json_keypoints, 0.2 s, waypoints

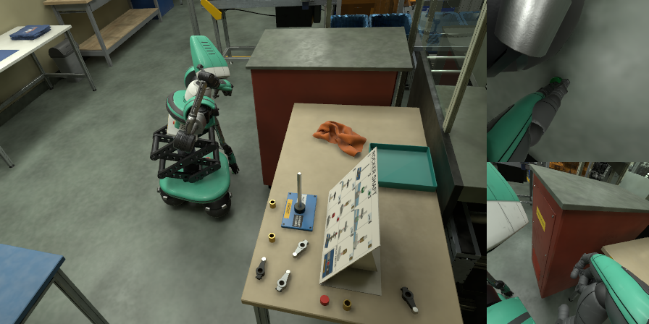R 288 -235 995, -14 31 -94, 91 42 0, 29, tips 16 17 107, 16 78 108, 6 43 74, -10 40 66, -22 39 60. L 309 277 71, 67 41 -62, 30 61 73, 32, tips 58 -103 75, 27 -144 97, 4 -155 100, -18 -145 98, -40 -123 85. Base. Camera 313 -1854 1922, 1 75 -66, 99 -12 -12
{"right": {"points": [304.9, -271.6, 1108.3, 265.4, -245.1, 995.4, 309.9, -224.6, 995.3], "thumb": [15.9, 16.6, 106.7], "index": [16.1, 77.6, 107.7], "middle": [6.2, 43.4, 74.0], "ring": [-10.3, 40.1, 65.8], "little": [-21.6, 39.0, 59.7]}, "left": {"points": [229.4, 227.4, 145.6, 317.2, 292.6, 89.8, 301.6, 260.9, 52.2], "thumb": [57.8, -103.0, 74.6], "index": [26.8, -143.8, 96.8], "middle": [4.1, -155.3, 100.0], "ring": [-17.8, -144.7, 97.7], "little": [-40.0, -123.0, 84.9]}, "base": [0.0, 0.0, 0.000]}

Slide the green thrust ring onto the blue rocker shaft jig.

{"right": {"points": [305.4, -271.1, 1108.3, 265.8, -244.7, 995.5, 310.3, -224.2, 995.3], "thumb": [15.5, 16.6, 106.8], "index": [16.3, 77.8, 107.4], "middle": [6.2, 44.0, 74.6], "ring": [-10.4, 40.1, 65.8], "little": [-21.0, 39.1, 59.1]}, "left": {"points": [229.7, 225.1, 143.5, 317.8, 291.5, 90.2, 303.7, 261.6, 52.9], "thumb": [55.1, -104.0, 74.4], "index": [26.7, -143.7, 96.9], "middle": [5.1, -155.3, 100.0], "ring": [-17.3, -144.5, 97.5], "little": [-39.8, -122.5, 85.0]}, "base": [0.1, 0.1, 0.000]}
